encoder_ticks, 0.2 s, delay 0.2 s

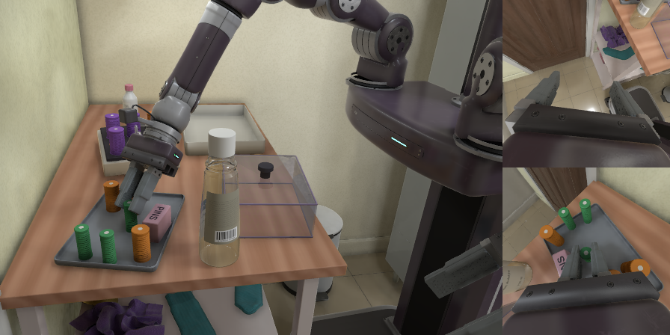R joints -9 60 8 83 103 27 45, 621 -2 57, 46 51 -72, 75 -67 0, 21. L joints 71 23 25 121 74 45 7, 294 402 131, 63 -27 -73, -50 -86 -11, 94. Torso joints 655. Camera 591 657 440, -25 -87 -43, -97 25 5
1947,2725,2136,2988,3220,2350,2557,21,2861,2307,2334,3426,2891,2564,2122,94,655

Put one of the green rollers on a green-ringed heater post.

1946,2657,2113,3042,3157,2340,2635,16,2862,2307,2334,3426,2891,2565,2122,94,655
